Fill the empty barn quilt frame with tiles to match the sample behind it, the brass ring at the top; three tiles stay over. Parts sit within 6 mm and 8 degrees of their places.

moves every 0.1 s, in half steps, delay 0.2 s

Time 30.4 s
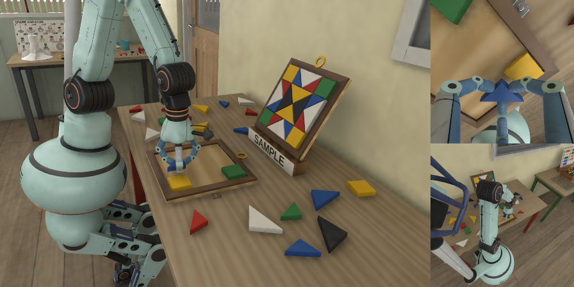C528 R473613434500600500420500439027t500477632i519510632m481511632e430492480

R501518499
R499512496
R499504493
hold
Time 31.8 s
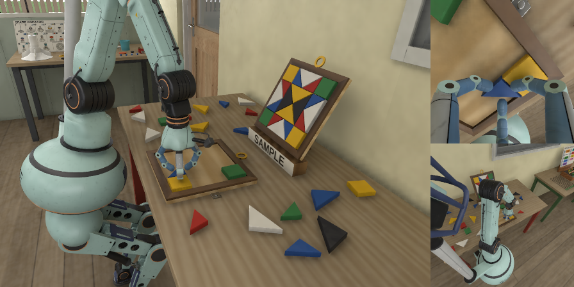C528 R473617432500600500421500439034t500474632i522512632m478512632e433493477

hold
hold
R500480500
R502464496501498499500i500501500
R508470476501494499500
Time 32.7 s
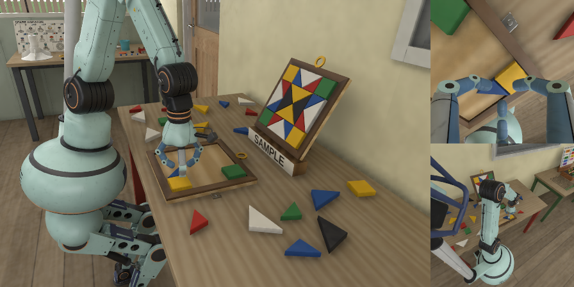C528 R476611425500600501424501435038t500473633i523514632m477513632e432493476

R535502398497478500500
R535512398499478499500
R534522404499480499500
R529526422499486499500
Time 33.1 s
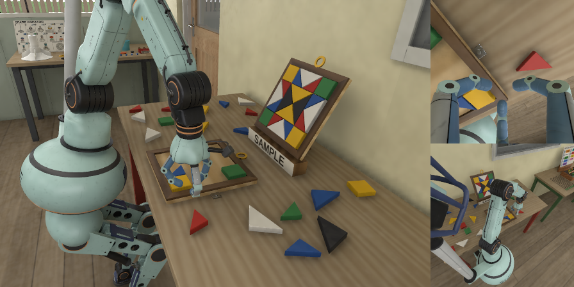C528 R484611403500600501435501424038t500473633i523514632m477513632e440499463

R520524447499490499500
R508514473497494500500
R503504492
hold
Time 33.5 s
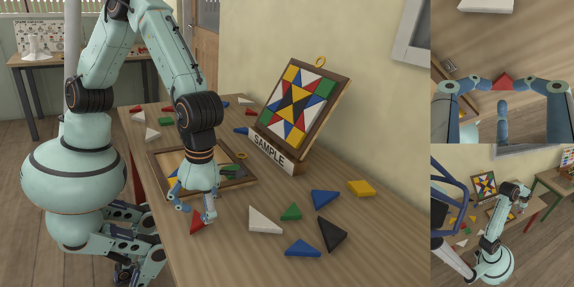C528 R489616388500600501443501418038t500473633i523514632m477513632e447508449

hold
R499516501
R496532501
R496534501
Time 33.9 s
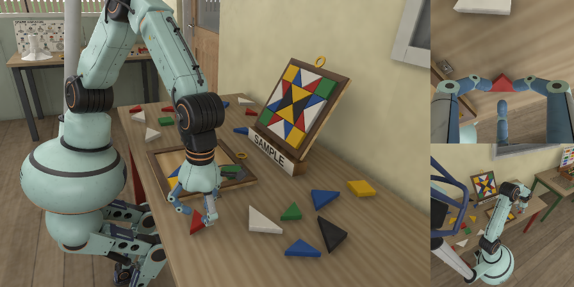C528 R490616388500600500444500417038t500473633i523514632m477513632e447509449

R499528501
R500514500
R500504500
hold
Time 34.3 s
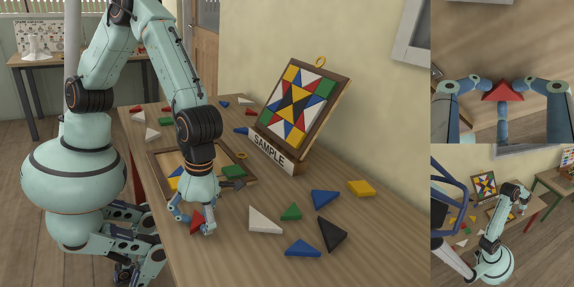C528 R489623388500600500444500417038t500473633i523514632m477513632e449511447

hold
Rt500505500i496497500m504498501
hold
Rt500505500i496497500m504498500
Rt500503500i496498500m505497500
Rt500499499i499500499m501499499
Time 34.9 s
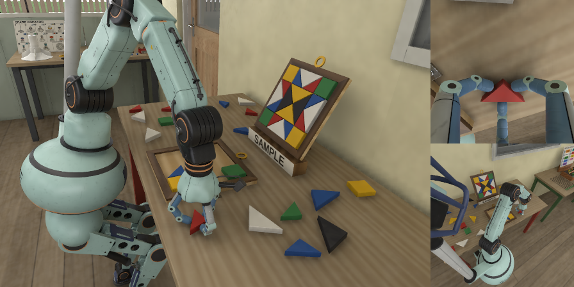C528 R489623388500600500444500417032t500476633i521512633m479512633e449511447

Rt500501498i496498497m504498497
Rt500503497i493496496m507496495
Rt500505497i492496496m508496495
hold
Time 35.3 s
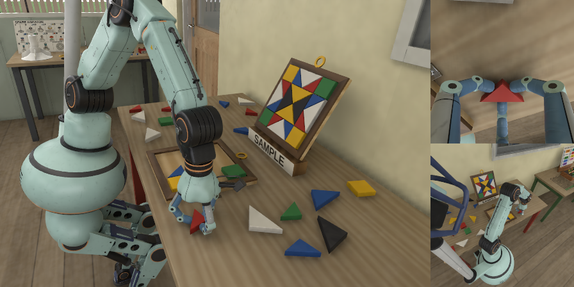C528 R489623388500600500444500417029t500477632i519511632m481511632e449511447

hold
hold
R500496500
R500472500
R500448503
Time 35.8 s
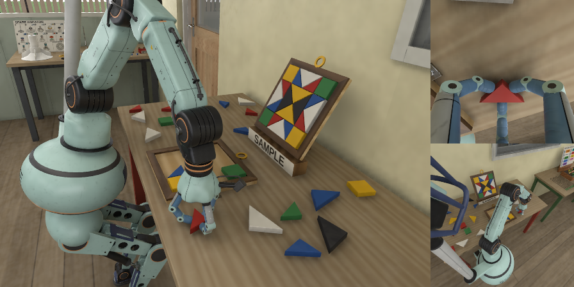C528 R489623388500600500444500417027t500478632i519510632m481511632e449511447

R493448522500488500500
R484464547501472501500
R472472579501456501500
R464476600500442500500
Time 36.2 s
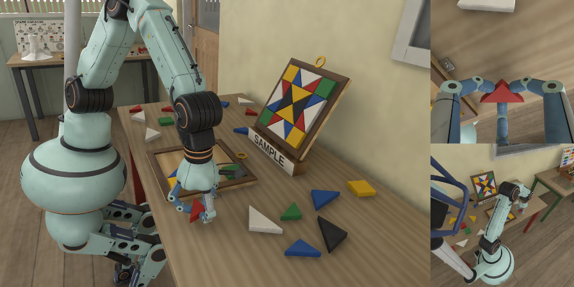C528 R488615390500600500447500415027t500478632i519510632m481511632e446507451

R461484614500436500500
R459494618501434501500
R460500617501434501500
R461500614501434501500
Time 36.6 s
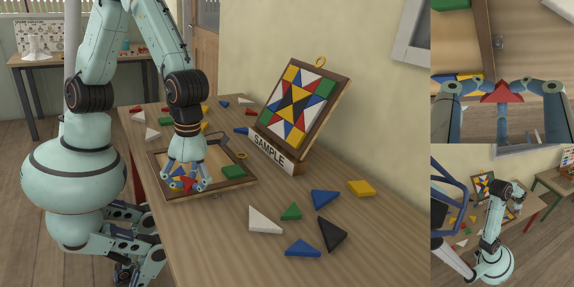C528 R481610410501600499484500401027t500478632i519510632m481511632e438497466

R459504616503434500500
R461510614503436500500
R467514592501448501500
R477514564501464501500
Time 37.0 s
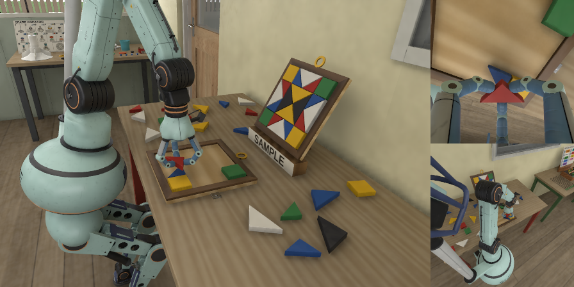C528 R473610433500600499528499404027t500478632i519510632m481511632e426490483

R488510535503480500500
Rt500504498i493496496m507496497
hold
R501500499501500501500
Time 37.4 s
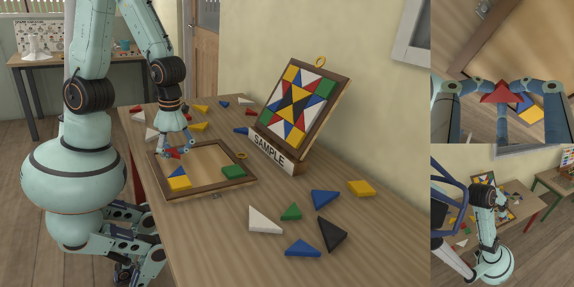C528 R466613451501600500560499420027t500478632i519510632m481511632e420488489

hold
R500502500
R499510501
R499518501500502500500
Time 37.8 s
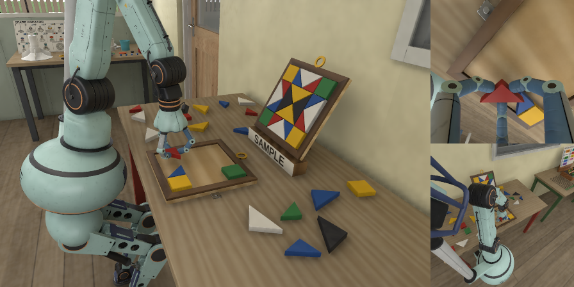C528 R466613451500600501560500420027t500478632i519510632m481511632e420489489

R499526501
R497530500
R500524500
R500514500
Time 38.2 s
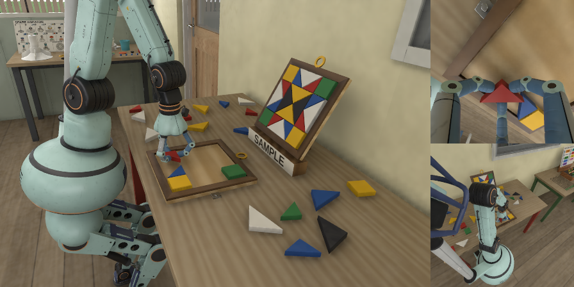C528 R466617451500600501560501420027t500478632i519510632m481510632e423489487

R500506500
R501502499
R501500499
hold
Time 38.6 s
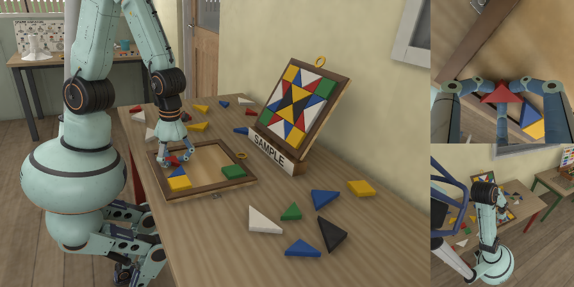C528 R466621451500600501560501420027t500478632i519510632m481510632e426490486

hold
Rt500502499i496498498m503498499
Rt500501500i499500500m501500500
Rt500498500i502501500m498501500
Rt500496500i504502500m497502500
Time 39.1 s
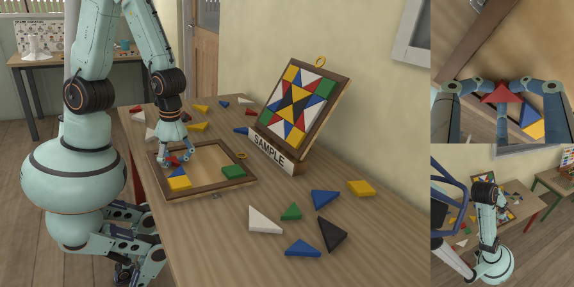C528 R466621451500600501560501420028t500477632i519510632m481511632e426490486

Rt500496500
Rm498501500
Ri501502500m498501500
hold
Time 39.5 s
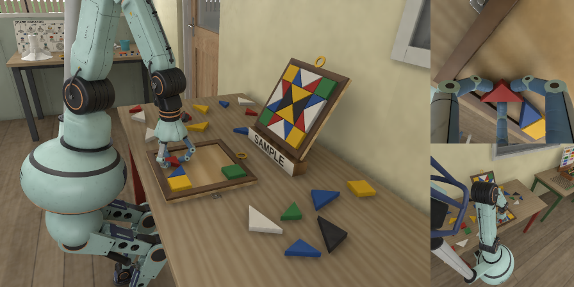C528 R466621451500600501560501420034t500474632i522512632m478512633e426490486

Rm499501500
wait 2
R500468500t500494502i505503502m495503501
R501440504499498501500
R503452527497490500500
R509478554500480500500t500499500i502501500
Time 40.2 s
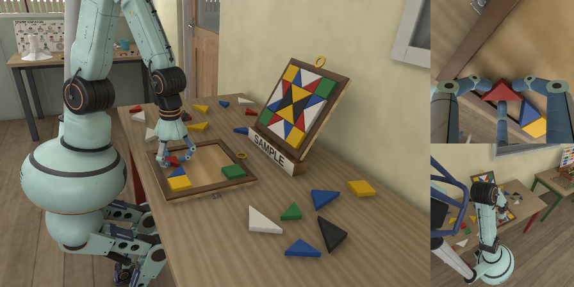C528 R466620451500600501560501420038t500473632i523514632m476514633e423489487

R517492584501470501500
R520494609501460501500
R521496621501456499500
R521498621501456499500
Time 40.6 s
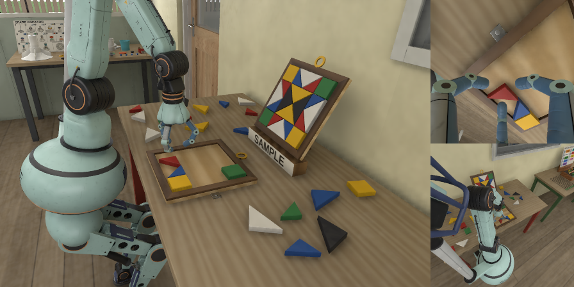C528 R468611462500600499570500429049t500467634i528516634m472516633e415488492

R522500623503456500500
R521502624504456502500
R520502623504456502500
R521500621504456499500
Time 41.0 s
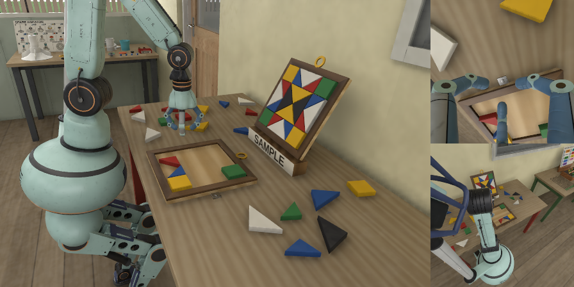C528 R472610488500600498590499456049t500467634i528516634m472516634e411487492

R521502621504458499500
R521502624503456500500
R521502624503456500500
R522502623504456502500
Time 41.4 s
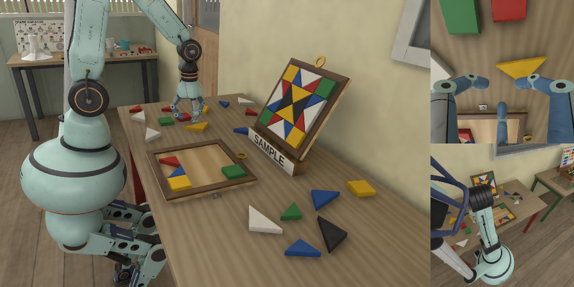C528 R477610514500600499599500487049t500467634i528516634m472516634e418488494

R521502621504456502500
R521504621503456500500
R521512621503456500500
R519520616503458500500
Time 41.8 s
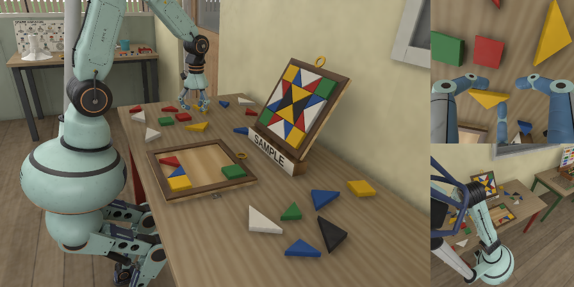C528 R481610541500600499598501521049t500467634i528516634m472516634e428492502

R515526594503466500500
R511528566503476500500
R507518534
R502506511501496499500
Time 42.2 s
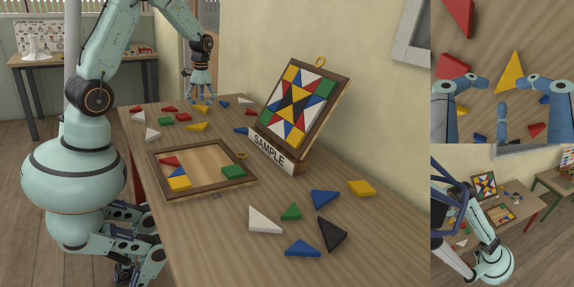C528 R485613563500600499589501547049t500467634i528516634m472516634e437500515

hold
hold
R504518496501498501500
R507532493501494501500
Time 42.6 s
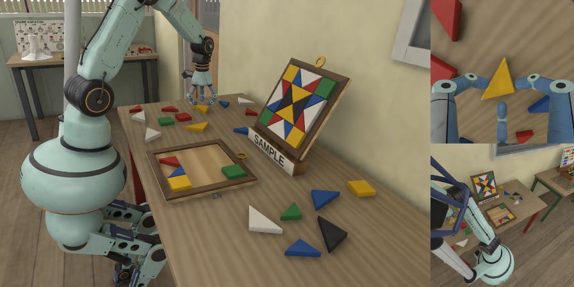C528 R486616569500600500585500553049t500467634i528516634m472516634e439502518

R506534495
R501526499
R499514501
hold
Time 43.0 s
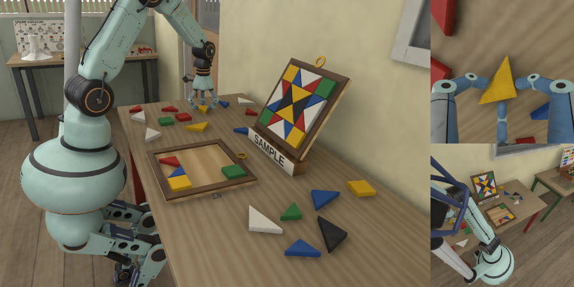C528 R487621568499600500583500556049t500467634i528516634m472516634e442504519

hold
hold
Rt500505499i496498499m504498499
hold
Rm504498499
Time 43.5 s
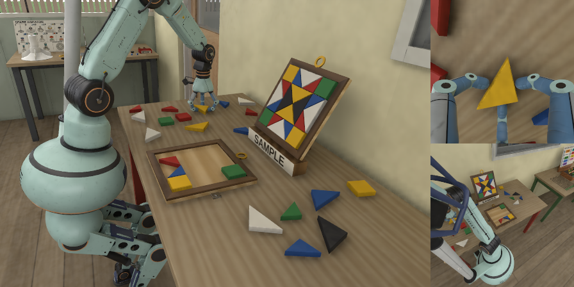C528 R487623569500600500583500556049t500467634i528516634m472516634e442504520

Rt500497500i499499499m501499499
Rt500499500i496497498m504497498
Rt500503498i492495496m507496496
Rt500506497i492495496m508496496
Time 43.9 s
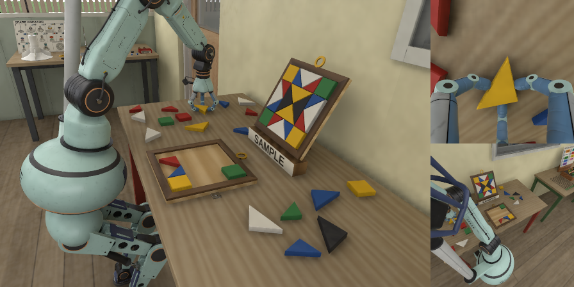C528 R487623569499600500583500556043t500470633i526515633m474515633e442504520

hold
Rt500506497m507496497
hold
hold
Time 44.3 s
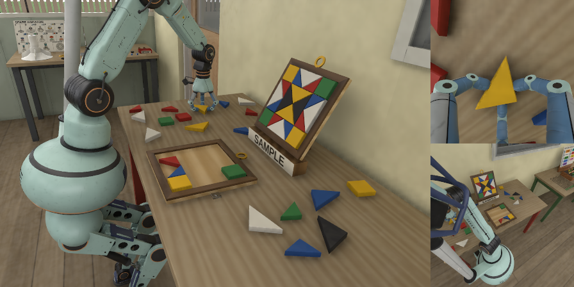C528 R487623569499600500583500556041t500470632i524514632m476514632e442504520

R500472500
R502446496499500499500
R498448474
R497466449500502500500
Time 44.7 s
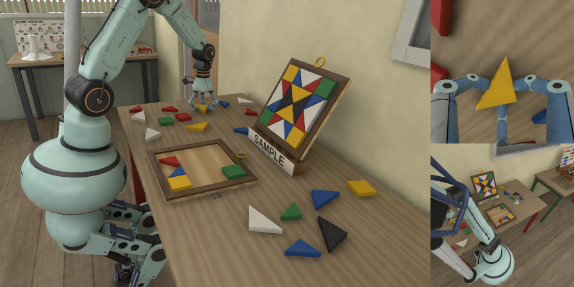C528 R487621569499600500583500556040t500470632i524514632m476514632e441504519

R496474415500504500500i494495497m506495497
R495478388500506500500
R493486376500506500500
R492496375499506501500
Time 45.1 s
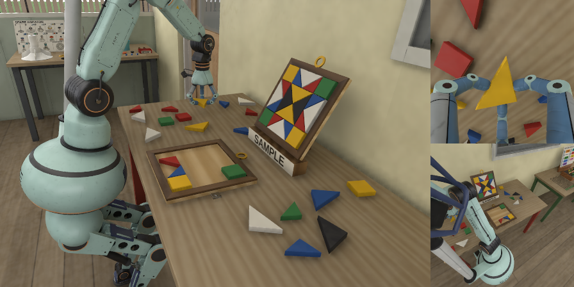C528 R486612558500600500584500554040t500470632i524514632m476514632e435497510

R493500374497508500500
R493500374497508500500
R492500372497506500500
R493500374497506500500
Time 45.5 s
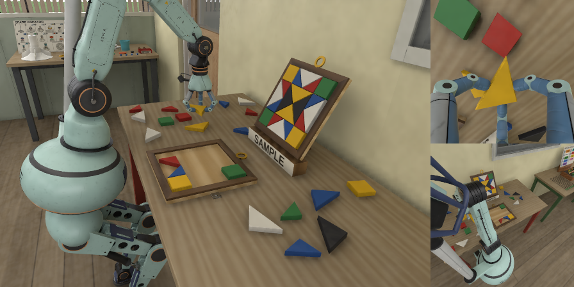C528 R485610530500600501587499550040t500470632i524513632m476514632e427491499

R493500374497506500500m505494497
R492500372497506500500
R493500371497506500500
R493500371496506501500
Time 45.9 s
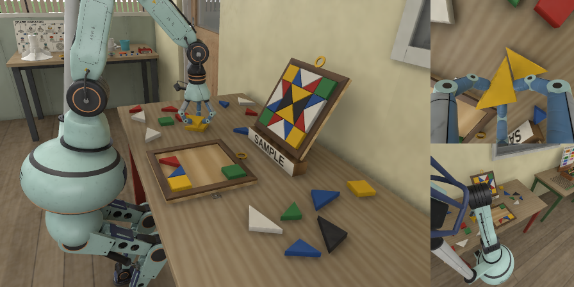C528 R483610503500600502589499546040t500470632i524513632m476513632e420489493

R493502374496506501500
R492502372497508500500
R492506372497508500500
R492512375496506501500
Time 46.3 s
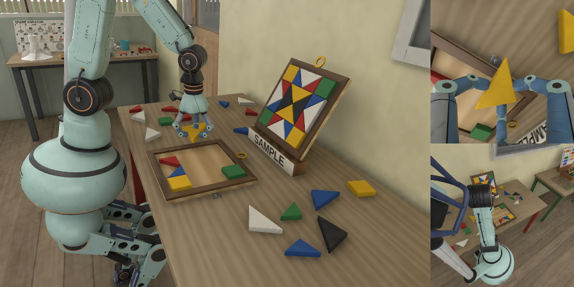C528 R481610475500600502591499542040t500470632i524513632m475513632e420489491

R494518398496504501500
R496518428497504500500
R498510462i495495497
R501504486
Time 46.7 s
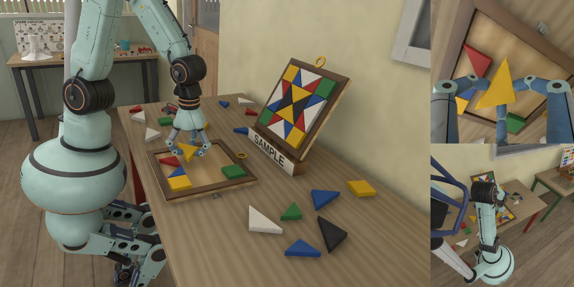C528 R480613450500600501593499538040t500470632i524513632m475513632e428491485

hold
hold
R500506503499498501500
R498512504
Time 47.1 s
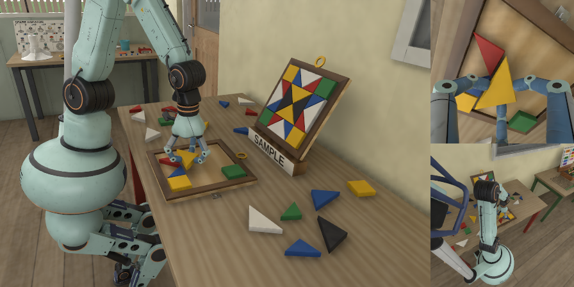C528 R480614445501600501593499537040t500470632i524513632m475513632e430492483

R498514504500498500500
R499514501
R499508499
R496502498
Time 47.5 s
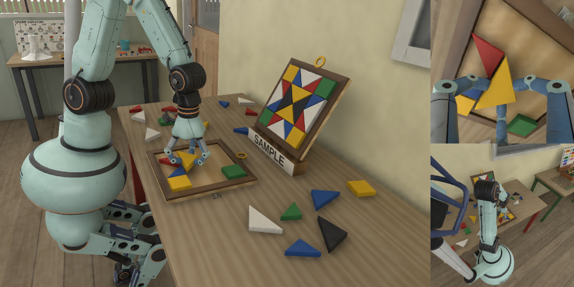C528 R480616446500600500592500538040t500470632i524513632m475513632e431492483

R496500498t500506497i496494498m505495498
hold
hold
hold
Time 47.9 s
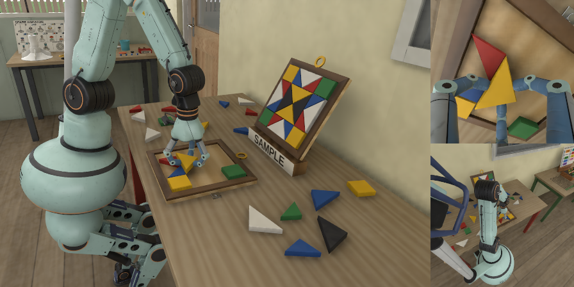C528 R479617445500600500592500538041t500470632i524513632m475513632e432492482

Rt500503499i498498499m502498499
Rt500500501i500501500m499500500
Rt500498503i502501500m498501500
Ri502501500
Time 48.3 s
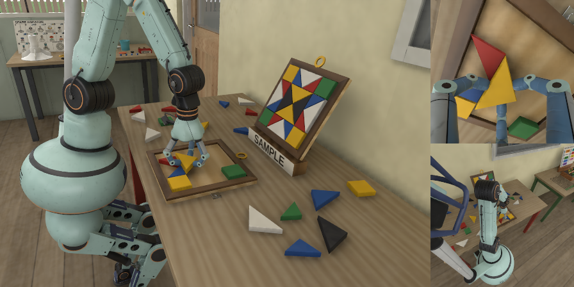C528 R479617445500600500592500538041t500469632i524512632m475513632e432492482

hold
hold
hold
Rt500499500
